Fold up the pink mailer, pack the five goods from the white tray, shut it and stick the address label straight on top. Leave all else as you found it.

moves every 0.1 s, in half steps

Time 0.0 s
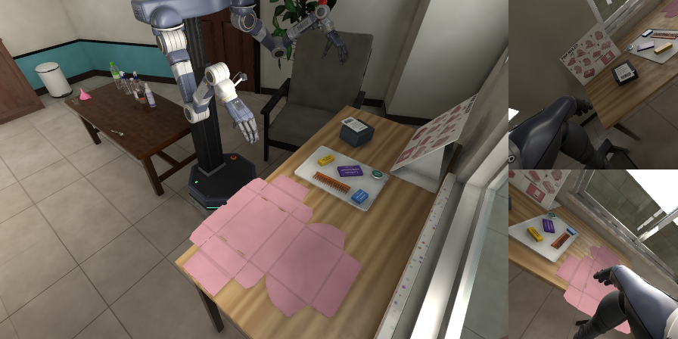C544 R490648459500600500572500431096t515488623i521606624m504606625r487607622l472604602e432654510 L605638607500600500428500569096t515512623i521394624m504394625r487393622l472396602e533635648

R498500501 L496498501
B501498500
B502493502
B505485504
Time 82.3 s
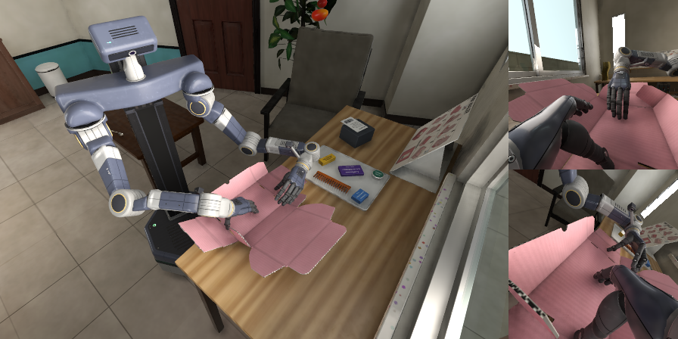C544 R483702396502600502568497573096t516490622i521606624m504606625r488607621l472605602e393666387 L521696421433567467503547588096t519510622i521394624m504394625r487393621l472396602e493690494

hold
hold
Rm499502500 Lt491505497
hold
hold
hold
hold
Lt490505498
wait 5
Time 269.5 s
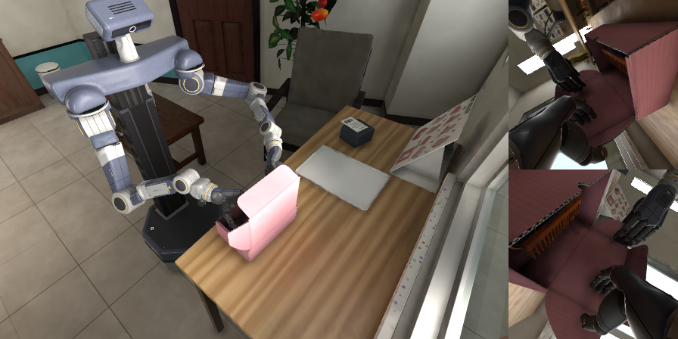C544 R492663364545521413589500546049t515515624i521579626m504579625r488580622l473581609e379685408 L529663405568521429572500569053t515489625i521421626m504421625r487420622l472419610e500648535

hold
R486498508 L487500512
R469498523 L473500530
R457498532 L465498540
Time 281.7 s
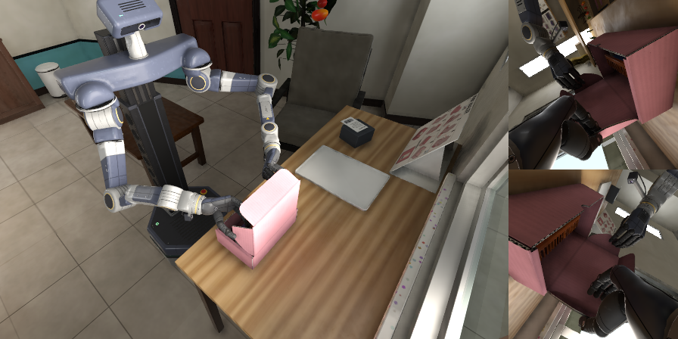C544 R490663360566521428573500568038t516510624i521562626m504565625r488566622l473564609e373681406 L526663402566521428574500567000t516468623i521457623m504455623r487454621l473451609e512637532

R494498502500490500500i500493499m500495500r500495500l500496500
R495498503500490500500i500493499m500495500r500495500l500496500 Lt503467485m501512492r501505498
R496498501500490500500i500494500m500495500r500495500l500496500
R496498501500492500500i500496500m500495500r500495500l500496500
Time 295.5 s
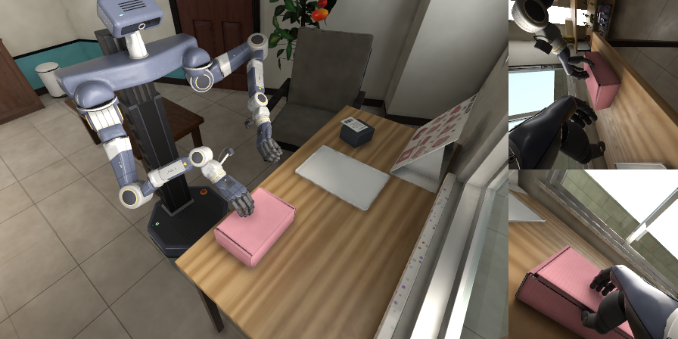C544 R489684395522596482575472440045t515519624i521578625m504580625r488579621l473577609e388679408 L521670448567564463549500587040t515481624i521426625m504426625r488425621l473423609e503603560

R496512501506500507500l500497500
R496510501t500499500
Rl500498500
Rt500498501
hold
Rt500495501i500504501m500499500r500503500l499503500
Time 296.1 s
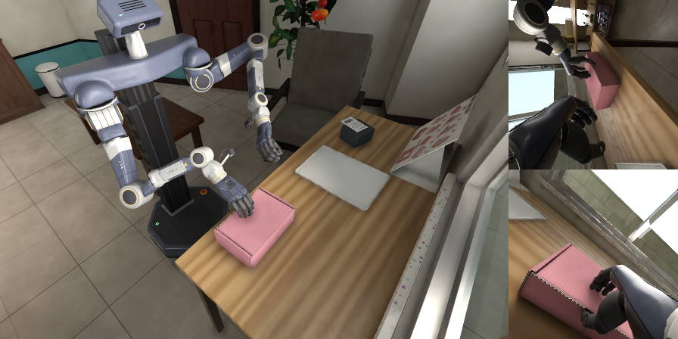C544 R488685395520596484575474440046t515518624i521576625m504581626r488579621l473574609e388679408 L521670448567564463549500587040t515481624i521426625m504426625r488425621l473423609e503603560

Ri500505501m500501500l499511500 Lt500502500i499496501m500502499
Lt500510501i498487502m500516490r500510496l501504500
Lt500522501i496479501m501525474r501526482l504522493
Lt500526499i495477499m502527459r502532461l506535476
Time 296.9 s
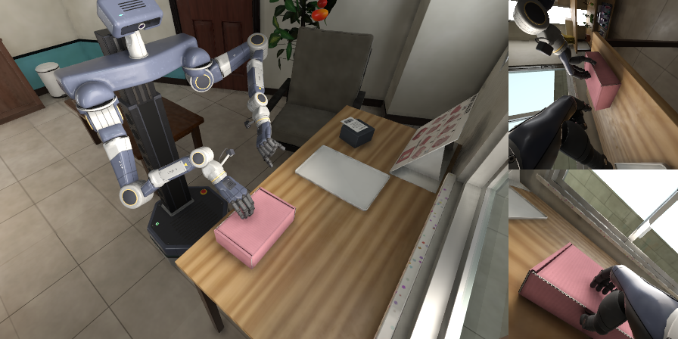C544 R488685395520597484575474439052t515514625i521581626m504582625r488582621l472585609e388679408 L521670448567564463549500587070t515511623i515396624m506456578r490461570l478461563e503603560

Lr500500498l501500496
R498500499t500498500i500501500r500501500 Lt500496501i499502501r500499496
R494480502 Lt500488501i499511501
R487454506m501500500 L498498501500498500500t500486501i500512501
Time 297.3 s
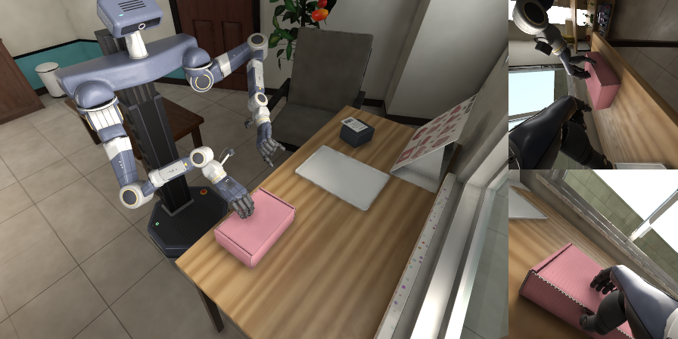C544 R488684395520597484575474439054t515512625i521581626m504582625r488582621l472585609e389678408 L521670448567564463549500587064t515507624i515400625m506456574r490460567l479461559e503603560

R465444501500496500500 L509498510495496505500t500487500i500512500
R440454491500492500500e471500483 L521496524487494512500t500488500i500511500
R413468477501488502500e441512489 L534494534479492516500t500487500i500511500
R394478468501484502500m499500500e424522501 L545494544475490521500t500486500i500511500
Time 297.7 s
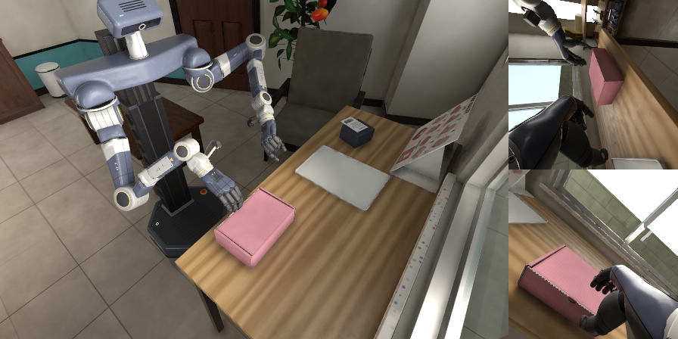C544 R476674394520597485579475444055t515512625i521582626m505582625r488582621l472585609e382679405 L526670452564566460544512589039t515490624i515416626m506456574r490460566l479461559e500606566

R385482464502482501500 L552496548471488524500t500489500i500512500
R383482465503482503500 L552496548471488522500t500491500i500511500
R383482465501482504500 L552496548471488522500t500493500i500506500
R383484463501482504500 L552496548471488524500t500498500i500504500e488506516
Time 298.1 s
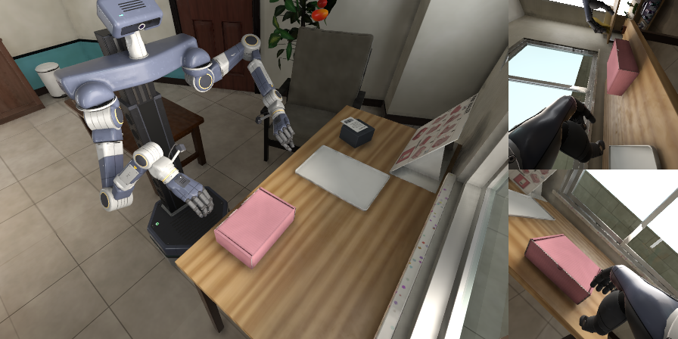C544 R450671386521597489586477455055t515512625i521582626m504582625r488582621l472585609e365684409 L538669463555567450531539587020t515478624i515429626m506456574r490460566l479461559e493609575

R383484463501482504500 L552496548471488524500t500501500e490504511
R383484465501482504500 L552496548471488522500t501497499i501507499m500500499r500500499l500500499
R383482465501482504500 L552496548471488522500t500498500i500501500m500500501r501500500l500500501
R383482463503482503500e449486501 L552494548471488522500m500500501
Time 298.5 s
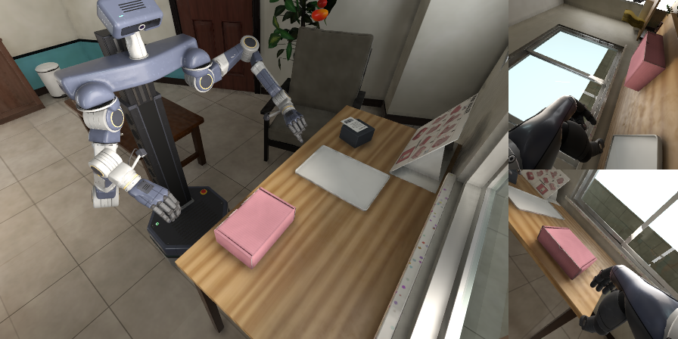C544 R425667379520598492592479467055t515512625i521582626m504582625r488582621l472585609e353685413 L550668473548564440515562577016t515476624i516433625m506457574r490460566l479461559e491612577

R383484463503482503500e450482497 L552498548471488524500m500500501l500500501
R383482463501482502500e444478490 L552498546471488524500
R383482463501482502500e420464488 L552496546471488522500r499500500
R383482463503482503500e399448492 L550496549471488522500
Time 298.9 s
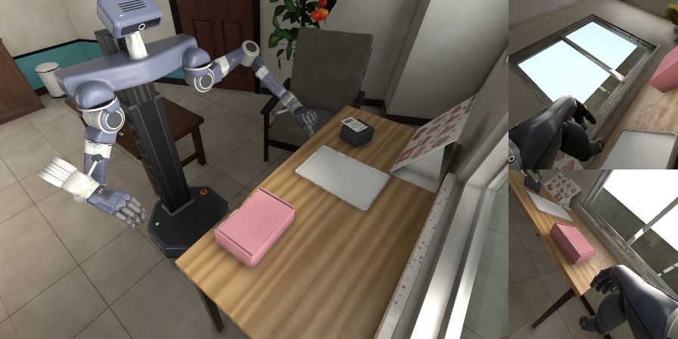C544 R399663371519598495596480480055t515512625i521582626m504582625r488582621l472585609e339680412 L561667483543558430495579562017t515476624i515431626m506457575r491460566l479461560e492618578

R381484463503482503500e412448496 L550496549471488524500
R386484466501482504500e427448499 L550496547473488522500
R424488479e449462501 L533498531481492515500
R471496491 L511500511
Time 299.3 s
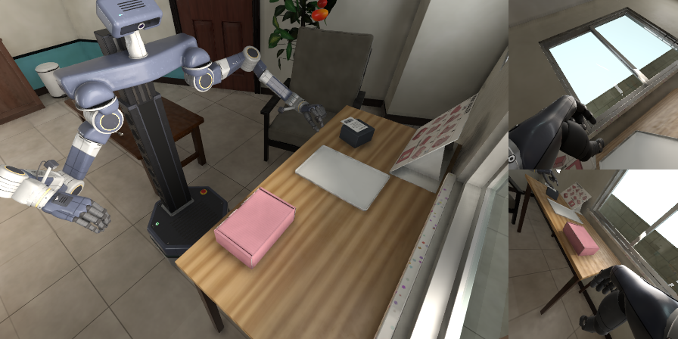C544 R377660365518598498598482492055t515512625i521582626m504582625r488582621l472585609e323670412 L571666492539550423478587545017t515476624i515431626m506457575r490460566l478461560e493623577

L501500502500498500500
R500500500500500500500
hold
Rt510505501i501507499m500503501
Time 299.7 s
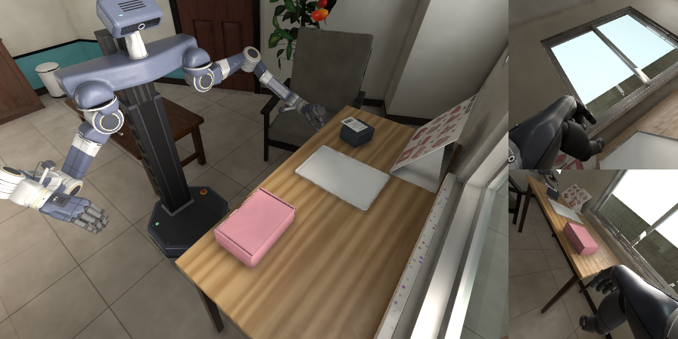C544 R377660364518598498598482492055t515512625i521582626m504582625r488582621l472585609e322670412 L572667492540550423477587544017t515476624i515431626m506457575r490460566l478461560e493623577

Rt537523496i502523496m500517502r499508501l500502500
Rt553547481i504548483m500544496r498522499l497508498
Rt543565464i505550476m501560481r497542491l492524489
Rt508569454i504532481m501550476r496547481l490531481
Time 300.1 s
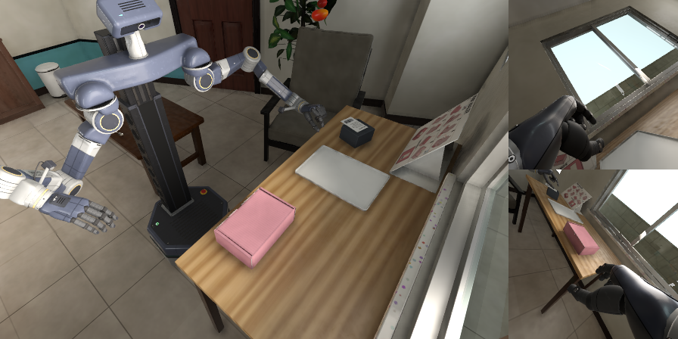C544 R377660364517598498598482492057t569554609i524627612m504625622r486606621l469595606e322670412 L572667492540550423477587545017t515476624i515431626m506457575r490460566l478461560e493623577

Rt486550465i502512490m501527481r497533482l491528479
Rt489522483i501505494m500507494r499516489l496511490
Rt494505497i498497503m500496504r499507494l499504496
Rt498489508i492471521m499466519r500488509l500496504
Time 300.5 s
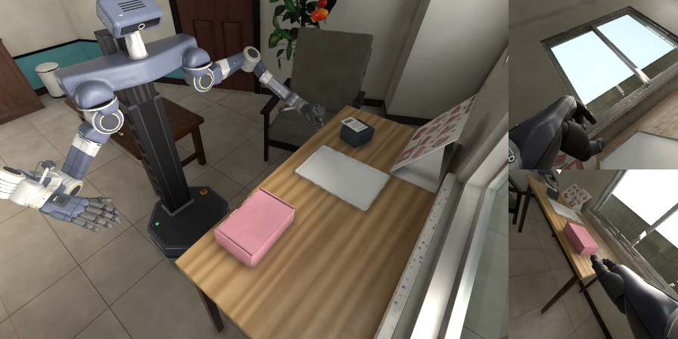C544 R377660364517598498598482492029t561601575i526640601m504649606r483640602l461620589e322670412 L572667492540550423477587545017t515476624i515431626m506457575r490460566l478461560e493623577

Rt490475513i490436528m500416510r503438516l503470516
Rt479462510i493419518m501404474r507405488l512431505
Rt468455498i498438503m502433454r507420455l516426473
Rt475468493i502467496r505463450l510453459
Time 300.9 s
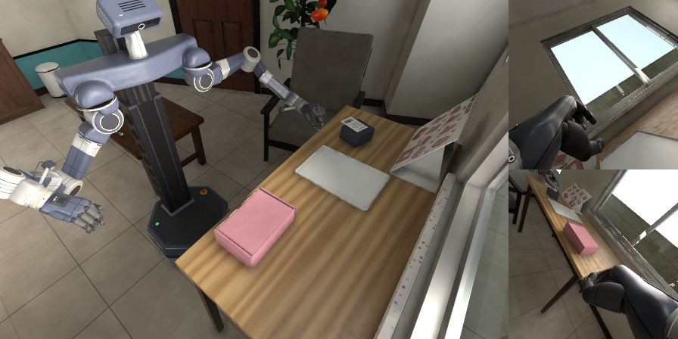C544 R377660364517598498598482492000t538565587i516559627m505548592r489547595l471552594e322670412 L572667492540550423477587545017t515476624i515431626m506457575r490460566l478461560e493623577

Rt485481495i501489497m501496487l506486469
Rt494495497l503499490
Rt498498499i500496499m500500495r500500497l501500495
Rt497498498m500500495l501501496 B500506501
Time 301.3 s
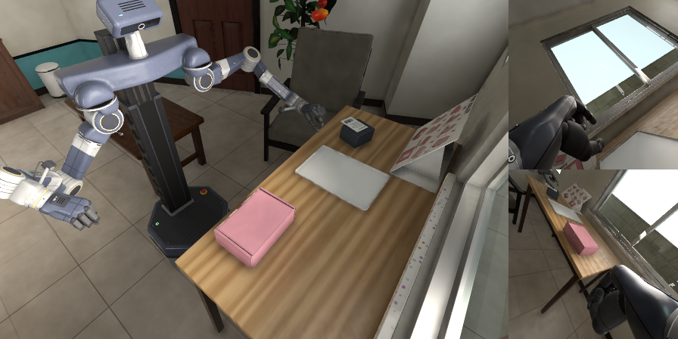C544 R377660364517598498598482492000t523546582i517548625m506544578r490540567l477538563e322670412 L572667492540550423477587545017t515476624i515431626m506457575r490460566l478461560e493623577

Ri500501500 B500516503
Ri500501500 B499529506
Ri500501500 B498540508
B498550510
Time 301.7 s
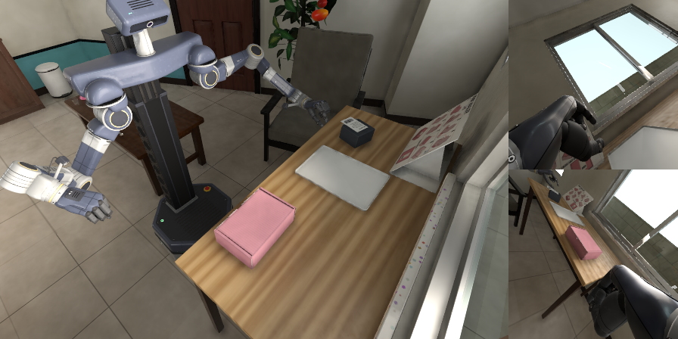C544 R386660372518598499598482493000t521545580i517548624m506544574r490540566l478539560e332670420 L579666504541550424477586544017t515476624i515431626m506457575r490460566l478461560e499623587

B498556511
B498559512
B498558512
B498555512
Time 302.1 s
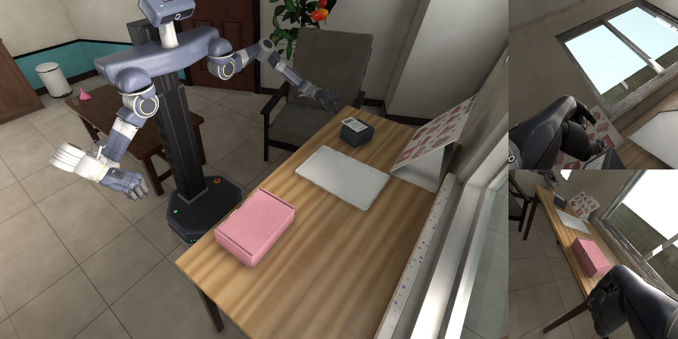C544 R409660392517598499598483497000t521545580i517548624m506544574r490540566l478539560e352670437 L597667530544550425475587543017t515476624i515431626m506457575r490460566l478461560e513623610

B498549510
B499540508
B499529506
B499517504
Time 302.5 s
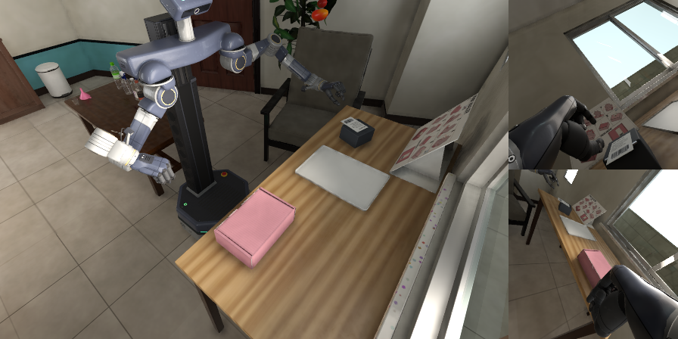C544 R424660407517598499598483499000t521545580i517548624m506544574r490540566l478539560e366670449 L609667550546550426474587542017t515476624i515431626m506457575r490460566l478461560e523623627

hold
hold
hold
hold
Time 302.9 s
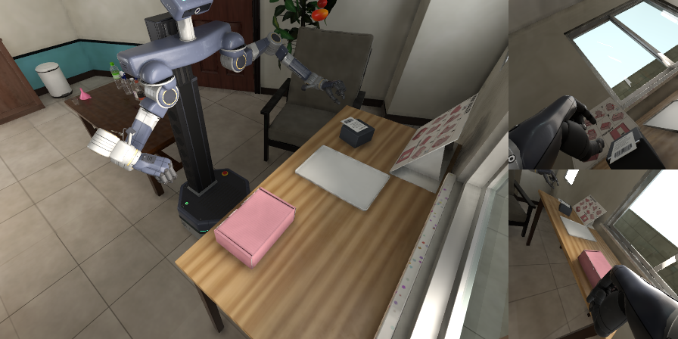C544 R425660407518598500598482499000t521545580i517548624m506544574r490540566l478539560e367670450 L609666550546550427474587543017t515476624i515431626m506457575r490460566l478461560e523623628

hold
hold
hold
hold
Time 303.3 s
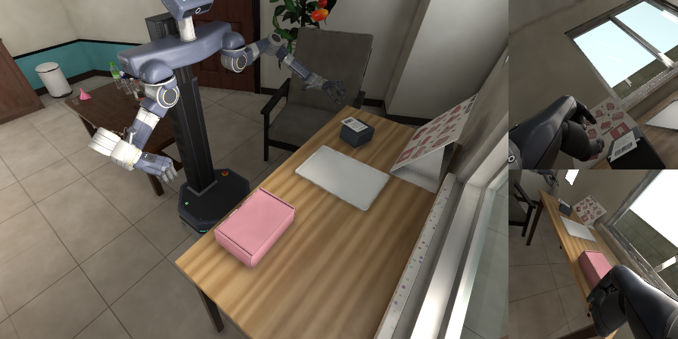C544 R425660407518598500598482500000t521545580i517548624m506544574r490540566l478539560e367670450 L609667551546550427474587542017t515476624i515431626m506457575r490460566l478461560e523623628

L501526489
L507554480
L510564477
L511562479
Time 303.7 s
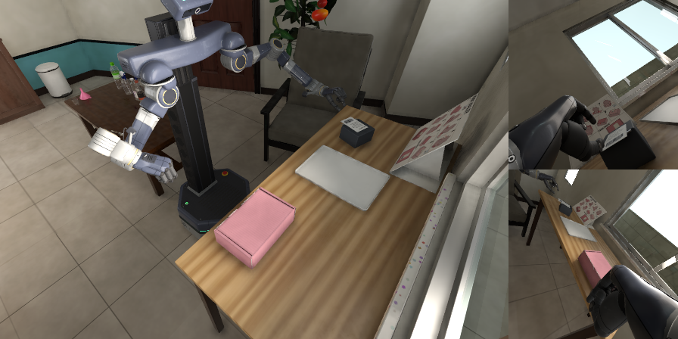C544 R425660407518598500598482500000t521545580i517548624m506544574r490540566l478539560e367670450 L611676547546550427474587542017t515476624i515431626m506457575r490460566l478461560e526631625

L508554477
L508544475e520532468
L512526474
L518508473
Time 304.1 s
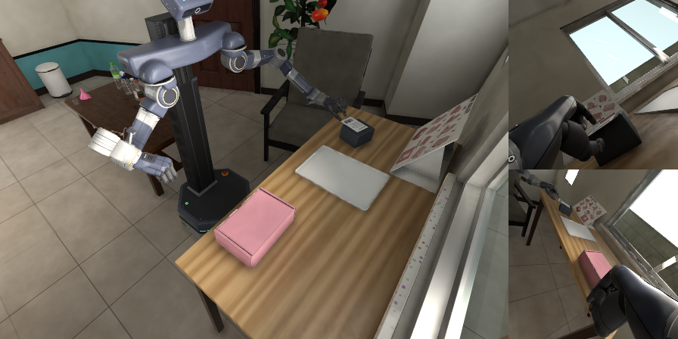C544 R425660407518598500598482500000t521545580i517548624m506544574r490540566l478539560e367670450 L613686542546550427474587542017t515476624i515431626m506457575r490460566l478461560e531639618

L518500473
L516500475
L508498483
hold
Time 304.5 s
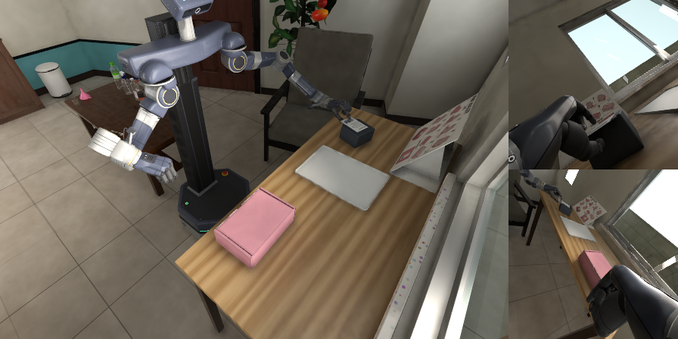C544 R425660407518598500598482500000t521545580i517548624m506544574r490540566l478539560e367670450 L617687536546550427474587543017t515476624i515431626m506457575r490460566l478461560e533640613

hold
L499498502
Lt500495500i500505500
Li500506500
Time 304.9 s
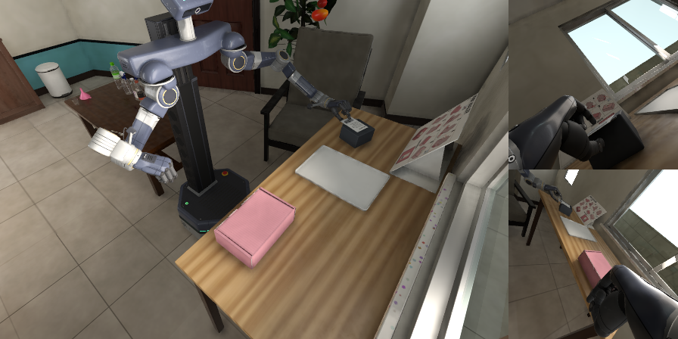C544 R425660407518598500598482500000t521545580i517548624m506544574r490540566l478539560e367670450 L617687536546550427474587543016t515475624i515432626m506457575r490460566l478461560e533640614

Lt500495500i500506500
Lt500495500i500507500
Lt500496500i500506500
Lt500495500i501507500
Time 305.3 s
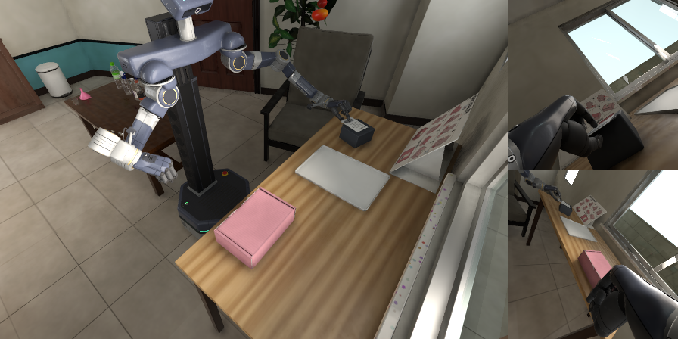C544 R425660407518598500598482500000t521545580i517548624m506544574r490540566l478539560e367670450 L617687536546550427474587543006t515469625i515439626m506457575r490460566l478461560e533640614

Lt500495500i501507500
Lt500495500i501507500
Lt500495500i500502499
Lt500495500i500501499
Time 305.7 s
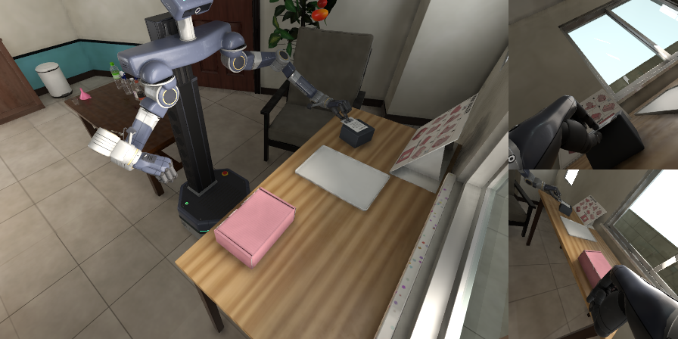C544 R425660407518598500598482500000t521545580i517548624m506544574r490540566l478539560e367670450 L617686536546550427474587542000t515463625i516446626m506457575r490460566l478461560e533640614

Lt500494500i500500499
Lt500497499i501506499m500500499
Lt501493497i502510497m500500497r500500498l500500498
Lr500500497l501500497
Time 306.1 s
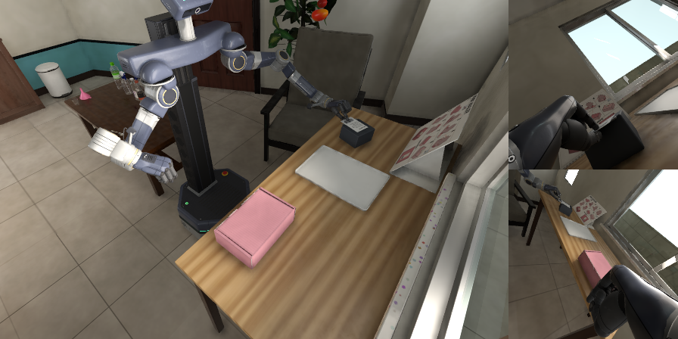C544 R425660407518598500598482500000t521545580i517548624m506544574r490540566l478539560e367670450 L617686536546550427474587542000t515462625i516446626m506456574r490460566l478461560e533640614

Lt500494498m500500497
Lm500500497r500500497l501499497
Lm500500497r500500497
Lm500500497l500500498
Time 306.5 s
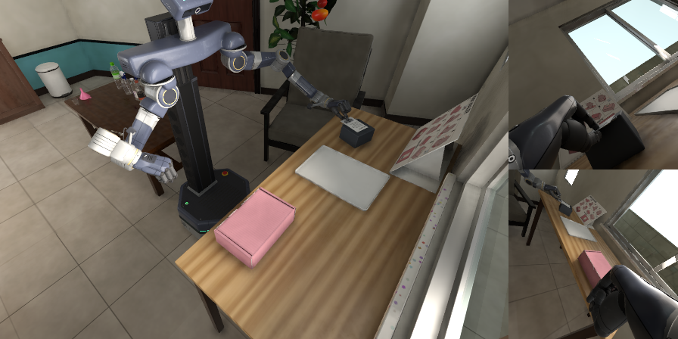C544 R425660407518598500598482500000t521545580i517548624m506544574r490540566l478539560e367670450 L617686536546550427474587542000t515461624i517446626m506456570r490460562l479460556e533640614

Lm500500497r500499498l500499498
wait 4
Lr500499499
hold
hold
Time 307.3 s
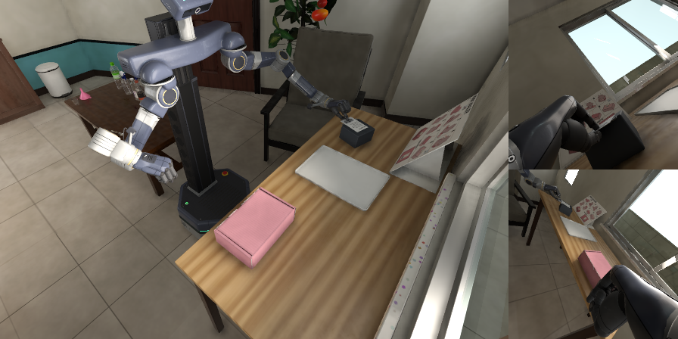C544 R425660407518598500598482500000t521545580i517548624m506544574r490540566l478539560e367670450 L617686536546550427474587542000t515461624i517446626m506456567r490459559l479459554e533640614

L491492513
L483484523
L479478530
L480472532
